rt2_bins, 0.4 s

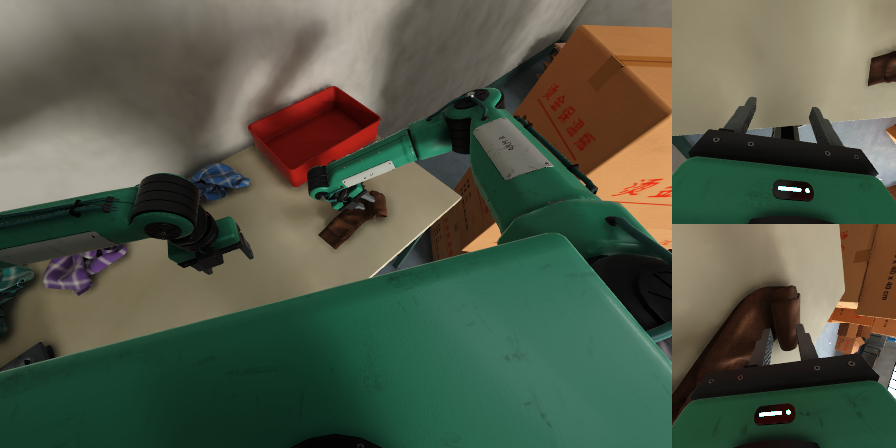R 524 -224 53, 1 -72 -70, 0 -70 72, 34. L 350 168 209, -1 0 -100, 15 -99 0, 79. Base. Head -14 60. Camera 120 -16 684, 48 -12 -87, -25 -97 0

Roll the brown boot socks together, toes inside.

0 128 133 149 172 127 128 148 128 128 128 128 128 128 71 128 128 128 128 128
